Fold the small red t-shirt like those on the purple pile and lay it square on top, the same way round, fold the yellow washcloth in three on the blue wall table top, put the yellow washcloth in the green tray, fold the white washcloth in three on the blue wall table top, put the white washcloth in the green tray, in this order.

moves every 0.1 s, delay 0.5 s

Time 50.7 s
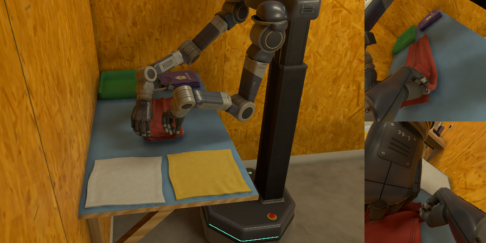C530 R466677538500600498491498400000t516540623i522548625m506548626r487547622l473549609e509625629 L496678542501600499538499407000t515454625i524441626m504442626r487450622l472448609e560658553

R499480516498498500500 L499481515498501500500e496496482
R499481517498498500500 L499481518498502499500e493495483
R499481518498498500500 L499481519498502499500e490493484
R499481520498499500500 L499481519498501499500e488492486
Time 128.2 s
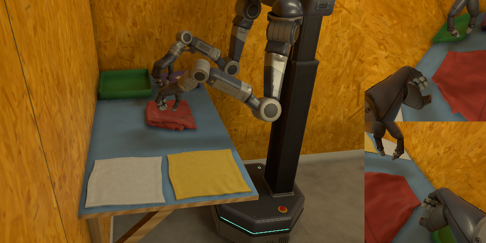C530 R480660622491599490419487443023t515528624i521565625m504565626r488566622l472568609e563658666 L489660559488599506594513469022t515472624i521435625m504435625r487434621l472432610e584654541

R514498502501512498500 L514498505499488498500
R513499501502511499500 L513499506499489498500
R512499501502510499500 L511499506499490498500
R511499501501509498500 L511499505499491498500
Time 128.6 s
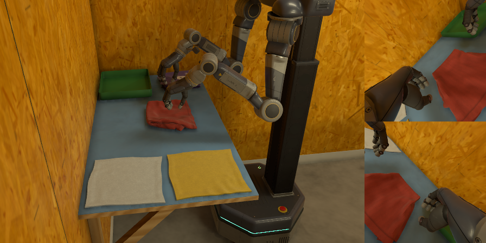C530 R487659624492600495407491465023t515528624i521565625m504565626r488566622l472568609e567659666 L496659561491600503599509494022t515472624i521435625m504435625r487434621l473432610e587656547

R509500501501507499500 L509500504499494498500
L504500502499497499500
hold
hold
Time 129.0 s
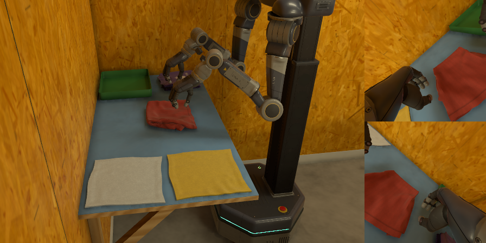C530 R492658624494600498402493479023t515528624i521565625m504565626r488566622l472568609e569659666 L501658563493600500599507509022t515472624i521435625m504435625r487434621l472432610e589658551

hold
hold
R503502499500498499500t500498500i500502500m500503499r500503500l500503500 L504503501500502500500t500503500i500496500m500496500r500497500l500497500
R506506498500497499500 L506506502500503500500
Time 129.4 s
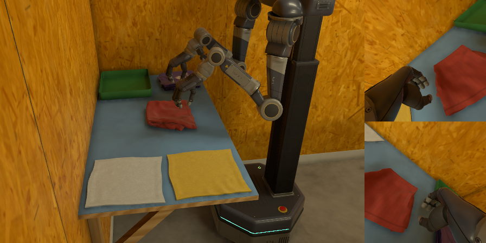C530 R494658625494600499401494485023t515528624i521565625m504565626r488566622l472568609e570659666 L503658564495600499599505515022t515472624i521435625m504435625r487434621l473432610e589658552

R507509498500496500500i500502500m500502500r500502500l500502500 L507509503500504500500t500503500
R507511497500495500500 L508511502500505500500
R507513497500495500500 L508512503500505500500
R508514497500494500500 L508513503500506500500
R508515497500494499500 L508515502500506499500
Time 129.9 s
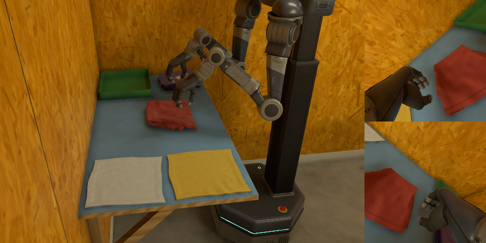C530 R495659624495600499401495484025t515527624i521566625m504567625r488567622l472569609e571659666 L504660564495600499599505513025t515473624i521433625m504433625r487432621l472430610e592659555

R507515498500494499500 L508516503500506499500
R507516498500494500500 L507517503500506500500
R507517498500495500500 L507517502500505500500
R507517498499497500500 L506517502500503500500
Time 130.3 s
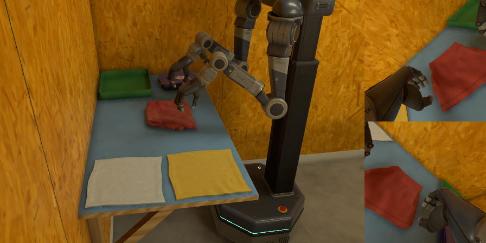C530 R498665623496600499403496476027t515526624i521568625m504568625r488569622l472570609e576660669 L507665565495600500600505505029t515475624i521431625m504431625r487431621l472429609e599660564

R506517499499498500500 L506517502500502500500
R505517500500498500500 L505517502500502500500e507497522
R504516500 L504517501
R502515499500499501500 L502515501500501500500
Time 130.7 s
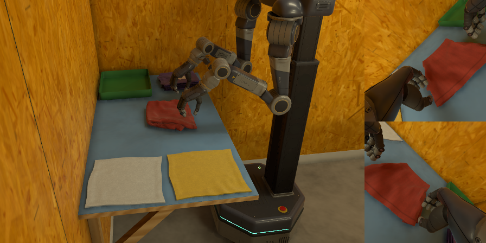C530 R501673621497600499406497467027t515526624i521568625m504568625r488569622l472570609e581660673 L510673566496600500600504495029t515475624i521431625m504431625r487431621l472429609e605660574

R501514500 L501513501
R501512500499500501500 L501512500
R501510501499500501500 L501510500
R502506501500500501500 L501505500
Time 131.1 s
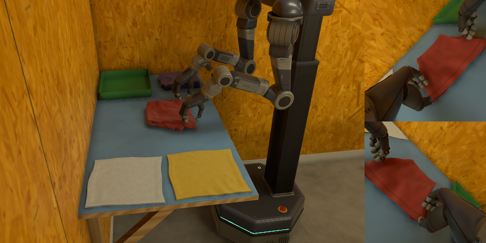C530 R503680621497600499407497464027t515526624i521568625m504568625r488569622l472570609e586660676 L512680567496600501600504493029t515475624i521431625m504431625r487431621l472429610e608658584

L501502500
Lm500500501
Li500501500
Rt500503500i500497500m500497500r500496500l500496500 Lt500495500i500503500m500503501r500504500l500504500
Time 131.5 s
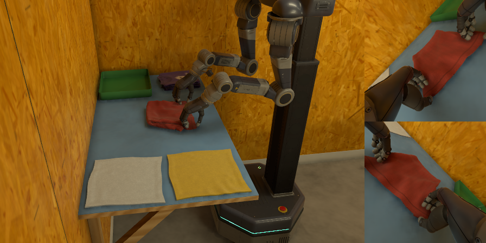C530 R503686621495600498407495463026t515526624i521567625m504567625r488568622l472570609e588660677 L512686567496600501600504492029t515475624i521431625m504431625r487431621l472429610e609657586

Rt500504500m500496500r500495500l500495500 Li500504500m500504500l500505500
Ri500496500m500496500r500495500l500495500 Lt500495500i500504500m500505500r500504500l500505500
Rt500503500m500495500r500495500l500495500 Lt500495500i500504500m500505500r500504500l500506500
Rt500503500i500496500r500495500l500495500 Li500504500r500504500l500506500
Ri500496500m500495500r500495500l500495500 Lt500495500i500504500m500504500r500505500l500506500
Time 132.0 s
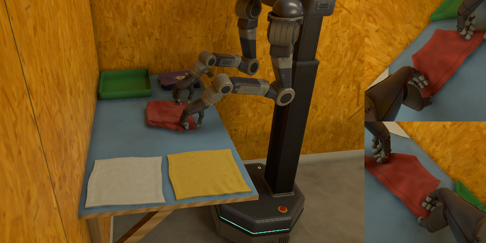C530 R503686621494600498407494463026t515526624i521567625m504567625r488568622l472570609e589660678 L512686567496600500600504492029t515475624i521431625m504432625r487431621l472429610e610657586

Rt500503500i500496500m500495500r500495500l500494500 Lt500495500i500505500m500504501r500505500l500506500
Rt500503500i500496500m500495500r500495500l500494500 Lt500495500i500505500m500504501r500505500l500506500
Rt500504500i500496500m500495500r500494500l501494500 Lt500495500i500505500m500504501r500505500l500506500
Rt500504500i500495500m500495500r500494500l501494500 Lt500494500i500505500m500505500r500505500l501506500
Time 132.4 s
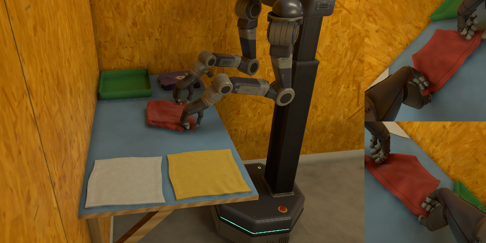C530 R503686621494600498407493463019t515531624i521565625m504563625r488562622l472563609e589660677 L512686567496600500600504492017t515469625i521436625m504437625r487437621l472437610e610657586

Rt500504500i500495500m500494500r500494500l500494500 Lt500494500i500506500m500505500r500505500l501506499
Rt500504500i500495500m500494499r500495500 Lt500492499i500507500m500505500r500505500
Rt500505500i500494500m500496499 Lt500493499i500508499m500506500r500505500
Rt500505500i500493499m500500499 Lt500494498i500505498m500502499r500504500
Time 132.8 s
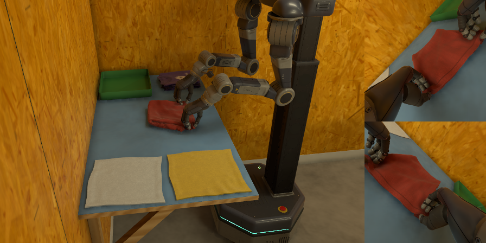C530 R503686621494600497407493463012t515533624i521561625m504559626r488555622l472556609e589660677 L512686567496600500600504492008t515464625i521441626m504442625r487443621l472444610e609657586

Rt500506500i500498499 Lt501481494i499511496m500505497r500503500
Rt500507500 Lt503468487i498516493m500508496
Rt500508499 Lt504460481i498520491m501510495
Rt500509497i500493498m501498499r500501500l500501500
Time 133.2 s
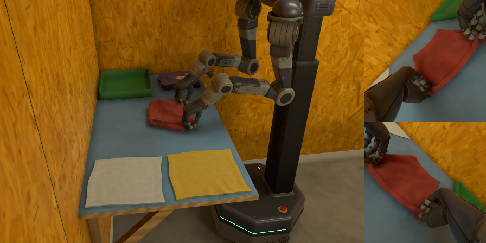C530 R503686621494600497407493463004t515537625i521557626m504554626r487548622l472549610e589660677 L512686567496600500600504492002t515462626i521445627m504445626r487449622l473451609e609657586

Rt501520491i499486495m501494498
Rt503530484i499480492m501491496
Rt504532483i498479491m500491496
hold
